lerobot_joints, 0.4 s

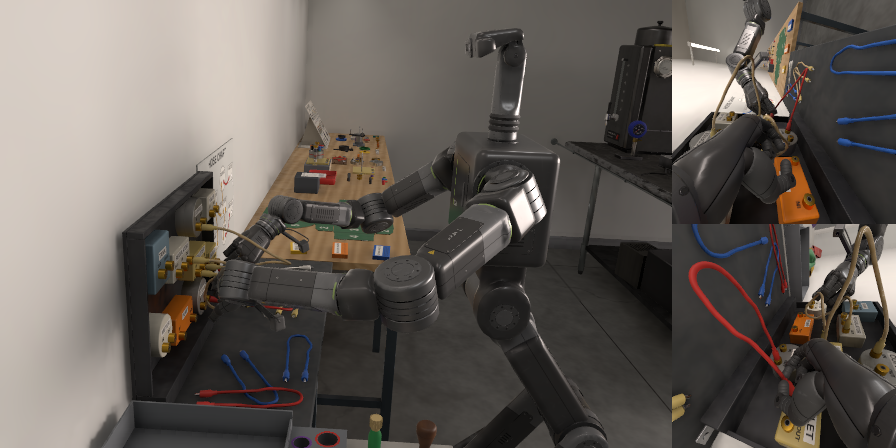R joints 48 23 -49 83 54 -47 -67, 614 -48 938, 72 -1 -70, 0 100 -1, 0, tips 17 37 106, 19 55 108, 6 45 63, -10 43 56, -22 42 51. L joints 63 48 -71 73 130 -48 -120, 585 192 954, 61 -31 -73, 28 95 -17, 5, tips 18 -32 106, 18 -62 108, 6 -43 74, -10 -40 66, -21 -39 59. Torso joints 352. Base. Camera 326 1339 1513, 2 -96 -29, -100 -3 4
{"right_j1.pos": 48.0, "right_j2.pos": 22.8, "right_j3.pos": -48.6, "right_j4.pos": 83.0, "right_j5.pos": 54.0, "right_j6.pos": -46.6, "right_j7.pos": -67.0, "right_grip.pos": 0, "right_thumb_x.pos": 17.3, "right_thumb_y.pos": 36.9, "right_thumb_z.pos": 106.0, "right_index_x.pos": 18.7, "right_index_y.pos": 54.7, "right_index_z.pos": 107.7, "right_middle_x.pos": 6.5, "right_middle_y.pos": 44.8, "right_middle_z.pos": 62.8, "right_ring_x.pos": -10.0, "right_ring_y.pos": 43.0, "right_ring_z.pos": 55.8, "right_little_x.pos": -21.9, "right_little_y.pos": 41.9, "right_little_z.pos": 50.9, "left_j1.pos": 63.5, "left_j2.pos": 47.6, "left_j3.pos": -71.4, "left_j4.pos": 73.4, "left_j5.pos": 130.1, "left_j6.pos": -47.5, "left_j7.pos": -120.2, "left_grip.pos": 6, "left_thumb_x.pos": 17.7, "left_thumb_y.pos": -32.1, "left_thumb_z.pos": 106.4, "left_index_x.pos": 17.8, "left_index_y.pos": -62.1, "left_index_z.pos": 108.1, "left_middle_x.pos": 5.8, "left_middle_y.pos": -42.9, "left_middle_z.pos": 74.2, "left_ring_x.pos": -9.7, "left_ring_y.pos": -40.1, "left_ring_z.pos": 66.1, "left_little_x.pos": -21.3, "left_little_y.pos": -39.3, "left_little_z.pos": 59.4, "t1.pos": 351.8, "forward.pos": 0.0, "left.pos": 0.0, "turn_left.pos": 0.0}

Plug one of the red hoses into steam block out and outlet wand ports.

{"right_j1.pos": 48.8, "right_j2.pos": 23.1, "right_j3.pos": -48.3, "right_j4.pos": 82.9, "right_j5.pos": 54.8, "right_j6.pos": -47.2, "right_j7.pos": -67.3, "right_grip.pos": 0, "right_thumb_x.pos": 19.6, "right_thumb_y.pos": 53.0, "right_thumb_z.pos": 96.8, "right_index_x.pos": 21.7, "right_index_y.pos": 39.7, "right_index_z.pos": 98.8, "right_middle_x.pos": 6.5, "right_middle_y.pos": 44.6, "right_middle_z.pos": 63.0, "right_ring_x.pos": -9.9, "right_ring_y.pos": 42.6, "right_ring_z.pos": 55.8, "right_little_x.pos": -21.5, "right_little_y.pos": 41.9, "right_little_z.pos": 51.1, "left_j1.pos": 63.6, "left_j2.pos": 47.3, "left_j3.pos": -71.5, "left_j4.pos": 73.1, "left_j5.pos": 130.0, "left_j6.pos": -47.7, "left_j7.pos": -120.1, "left_grip.pos": 6, "left_thumb_x.pos": 17.2, "left_thumb_y.pos": -31.5, "left_thumb_z.pos": 106.8, "left_index_x.pos": 17.9, "left_index_y.pos": -62.3, "left_index_z.pos": 108.2, "left_middle_x.pos": 5.7, "left_middle_y.pos": -43.1, "left_middle_z.pos": 74.6, "left_ring_x.pos": -9.8, "left_ring_y.pos": -40.2, "left_ring_z.pos": 65.9, "left_little_x.pos": -21.0, "left_little_y.pos": -39.0, "left_little_z.pos": 59.8, "t1.pos": 351.8, "forward.pos": 0.0, "left.pos": 0.0, "turn_left.pos": 0.0}
